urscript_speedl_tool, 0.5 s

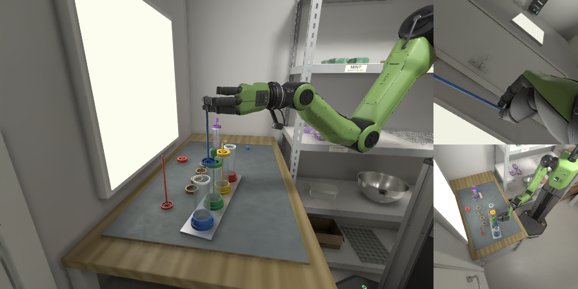R -19 55 470, -95 0 32, -32 -1 -95, 1, tips 15 38 125, 25 53 126, 6 55 125, -10 42 59. Base. Camera 412, 0 32 95, 100 0 0

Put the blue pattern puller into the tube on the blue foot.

speedl(in_tool([0.044, 0.020, 0.025, 0.00, 0.02, -0.01]), a=5)
rq_move(255)
set_thumb([0.000, 0.000, 0.000])
set_index([0.000, 0.000, 0.000])
set_middle([0.000, 0.000, 0.000])
set_ring([0.000, 0.000, 0.000])
set_base([0.000, 0.000, 0.000])
